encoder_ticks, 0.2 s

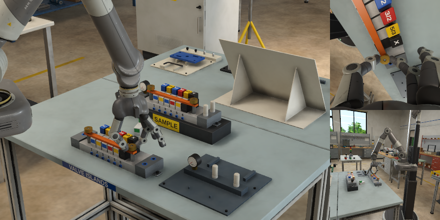R joints 22 31 11 127 -22 27 -2, 466 -87 93, 0 0 -100, 100 -6 0, 21, tips 0 -24 175, 30 95 176, 0 20 177, -30 95 176. Torso joints 881. Base. Camera -142 -1549 938, 41 81 -42, 89 -46 -2
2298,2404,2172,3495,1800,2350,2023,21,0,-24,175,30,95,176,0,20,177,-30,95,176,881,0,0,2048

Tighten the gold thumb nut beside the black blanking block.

2296,2403,2170,3493,1802,2354,2028,7,0,-19,174,30,95,177,0,12,175,-30,95,176,881,0,0,2048
